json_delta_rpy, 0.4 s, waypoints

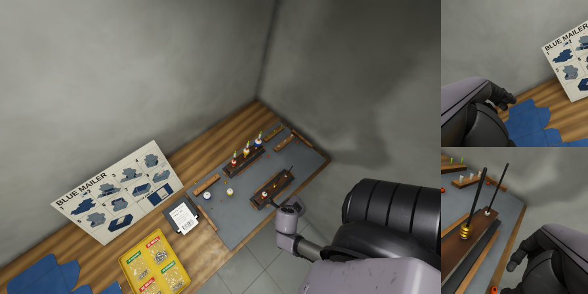R 90 -405 68, 9 -5 -99, -30 -95 2, 12, tips 15 28 125, 22 65 125, 5 44 74, -11 40 66, -27 38 59. L 450 340 395, 0 0 -100, -100 0 0, 96, tips 15 12 123, 26 -105 124, 5 -106 125, -16 -106 122, -40 -102 103. Base. Head -54 60. Camera 199 -54 987, 29 -40 -87, -81 -58 0

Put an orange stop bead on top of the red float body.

{"right": {"position": {"x": -4.9, "y": 0.5, "z": -33.1}, "rotation": {"roll": 0.3, "pitch": -0.4, "yaw": -7.0}, "thumb": {"thumb_x": 0.1, "thumb_y": -0.1, "thumb_z": 0.0}, "index": {"index_x": -0.1, "index_y": 0.2, "index_z": 0.0}, "middle": {"middle_x": 0.0, "middle_y": 0.0, "middle_z": 0.1}, "ring": {"ring_x": 0.0, "ring_y": 0.1, "ring_z": 0.3}, "little": {"little_x": 0.0, "little_y": 0.1, "little_z": 0.0}}, "left": {"position": {"x": -0.1, "y": 0.0, "z": 0.3}, "thumb": {"thumb_x": 0.0, "thumb_y": -0.1, "thumb_z": 0.0}, "index": {"index_x": 0.0, "index_y": 0.1, "index_z": 0.0}, "middle": {"middle_x": 0.0, "middle_y": 0.1, "middle_z": 0.0}}, "base": {"forward": 0.1, "left": 0.2, "turn_left": 0.0}}
